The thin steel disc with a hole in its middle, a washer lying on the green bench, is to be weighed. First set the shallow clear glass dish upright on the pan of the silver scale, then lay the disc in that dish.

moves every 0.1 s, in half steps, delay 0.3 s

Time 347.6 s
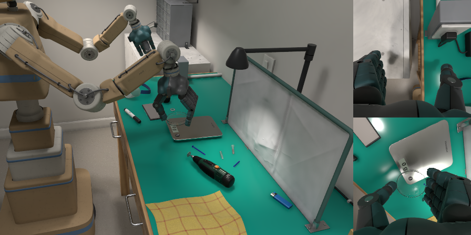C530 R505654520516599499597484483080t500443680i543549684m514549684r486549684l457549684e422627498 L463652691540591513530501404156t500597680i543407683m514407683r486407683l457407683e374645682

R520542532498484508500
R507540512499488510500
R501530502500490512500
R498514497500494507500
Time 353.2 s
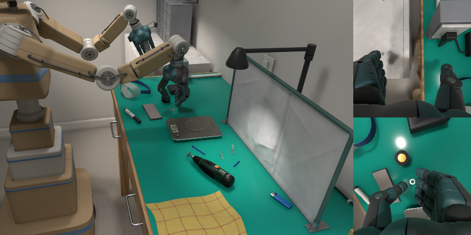C530 R500664578496599513600504503019t500474680i543519683m514519683r486519683l457519683e429625540 L463652691540591513530500404156t500597680i543407683m514407683r486407683l457407683e374645682

R495508496495500499500t500499500i500501500m500501500r500501500l500501500
R496518493491500496500t500502500i500499500m500499500r500499500l500499500
R497530495489500497500t500505499i500498500m500498500r500498500l500498500
R499536494489500497500t500506498i500497499m500497499r500497499l500497499
R495534496488498496500t500506498
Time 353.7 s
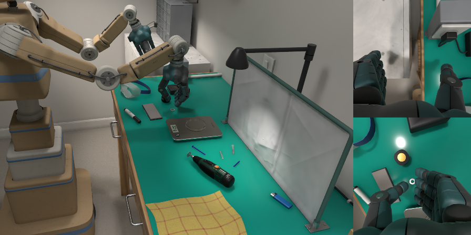C530 R500665578496599512600503502016t500476680i543518683m514518683r486518683l457518683e429626541 L463652691540591513530500404156t500597680i543407683m514407683r486407683l457407683e374645682

R496526498488500496500t500498500i500501500m500501500r500501500l500501500
R496514500t500498502i500502501m500502501r500502501l500502501
R496506500497500499500
R496502498
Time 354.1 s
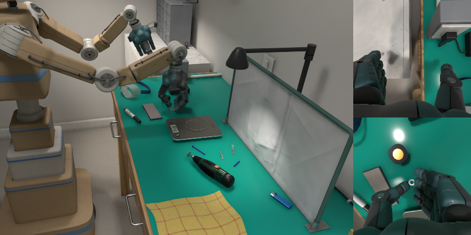C530 R500673577499600504600501503010t500480679i543516683m514516683r486516683l457516683e427629543 L463652691540591513530500404156t500597680i543407683m514407683r486407683l457407683e374645682

hold
Rl500501500
hold
Rt500502500i500497500m500497500r500497500l500498500
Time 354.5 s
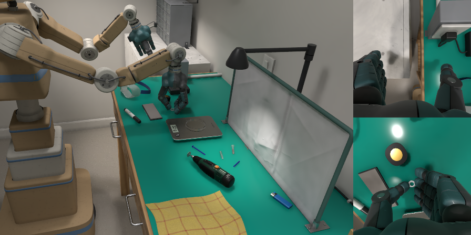C530 R500675577500600500600500503013t500479680i543518683m514518683r486518683l457518683e426630545 L463652691540591513530500404156t500597680i543407683m514407683r486407683l457407683e374645682

Rt500504500i500495500m500495500r500495500l500495500
hold
Rt500504500i500495500m500495500r500495500l500495500
Rt500505500i500495500m500495500r500495500l500495500
Ri500495500m500495500r500495500l500495500
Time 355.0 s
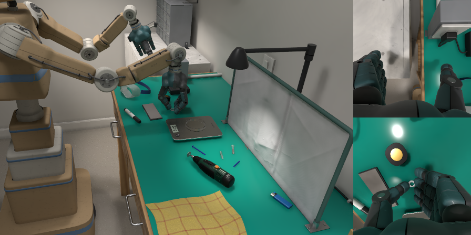C530 R500675577499600500600501503010t500480680i543516684m514516684r486516684l457516684e426629545 L463652691540591513530500404156t500597680i543407683m514407683r486407683l457407683e374645682

Rt500505500i500496500m500496500r500496500l500496500
Rt500505500
Rt500505500
Rt500505500
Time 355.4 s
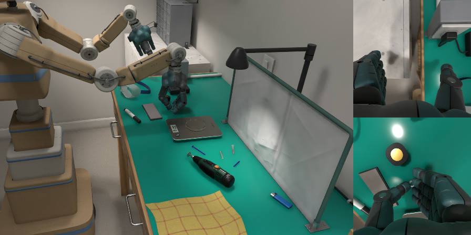C530 R500675577499600500600501503003t500482680i543511684m514511684r486511684l457511684e426629545 L463652691540591513530500404156t500597680i543407683m514407683r486407683l457407683e374645682

Rt500504498i500498499m500498499r500498499l500498499
Rt500509496i500496498m500496498r500496498l500496498
R498500497t500512494i500493498m500493498r500493498l500493498
R498490497
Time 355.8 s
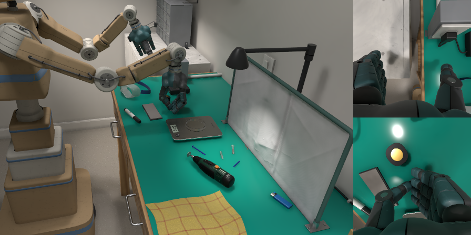C530 R500675577499600500600501503000t500487680i543508684m514508684r486508684l457508684e426629545 L463652691540591513530500404156t500597680i543407683m514407683r486407683l457407683e374645682

R496474498
R496454498
R499438491
R509434473501500497500
R523440453500500496500
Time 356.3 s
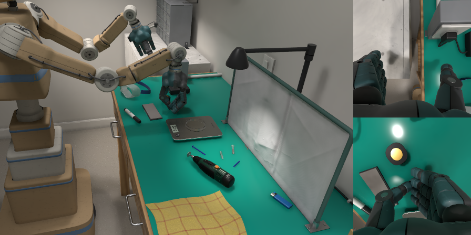C530 R500673577499600500600501503000t500487680i543507684m514507684r486507684l457507684e427629545 L463652691540591513530500404156t500597680i543407683m514407683r486407683l457407683e374645682

R537460430500500493500
R544482419500500493500
R546496414499502491500
R547496415501502490500
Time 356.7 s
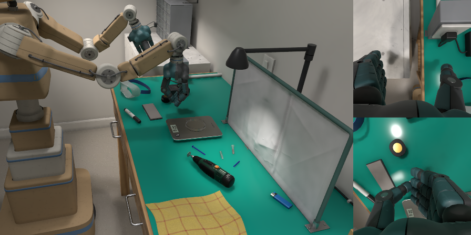C530 R503661572502600500600498503000t500487680i543507684m514507684r486507684l457507684e430623542 L463652691540591513530500404156t500597680i543407683m514407683r486407683l457407683e374645682

R543496417501500490500
R541498421500500488500
R533504435500500488500
R524510450498502489500
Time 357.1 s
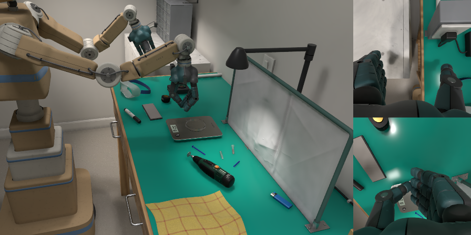C530 R514659554507600500600493502000t500487680i543507684m514507684r486507684l457507684e432618532 L463652691540591513530500404156t500597680i543407683m514407683r486407683l457407683e374645682

R513514471499502491500
R502514487500500493500
R496506498
hold
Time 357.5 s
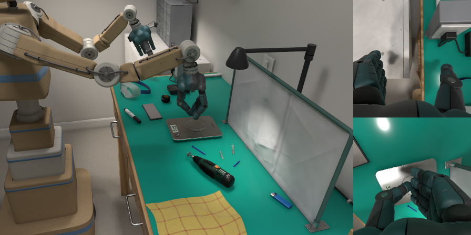C530 R522660540514599501599486502000t500487680i543507684m514507684r486507684l457507684e433615525 L463652691540591513530501404156t500597680i543407683m514407683r486407683l457407683e374645682

R495496503499500498500
hold
hold
R496506500
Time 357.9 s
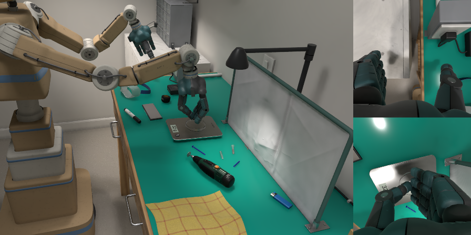C530 R523663538517599501599483502000t500487680i543507684m514507684r486507684l457507684e432618523 L463652691540591513530501404156t500597680i543407683m514407683r486407683l457407683e374645682

R496518500
R496524500
R496520500
R496512500
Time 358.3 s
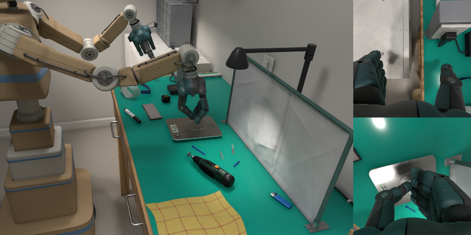C530 R524663538517599500598483502000t500487680i543507684m514507684r486507684l457507684e432618523 L463652691540591513530501404156t500597680i543407683m514407683r486407683l457407683e374645682

R494506501
hold
hold
hold
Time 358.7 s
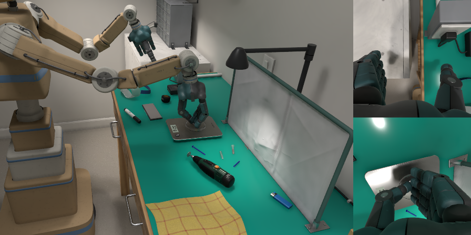C530 R524669538517599500599483502000t500487680i543507684m514507684r486507684l457507684e431620523 L463652691540591513530501404156t500597680i543407683m514407683r486407683l457407683e374645682

R496496500t500508496i500498498m500498498r500498498l500498498
R495490499t500493499i500513500m500513500r500513500l500513500
R495476499t500480501i500522500m500531502r500531502l500522500
R496460500t500472501i500527500m500526501r500526501l500527500
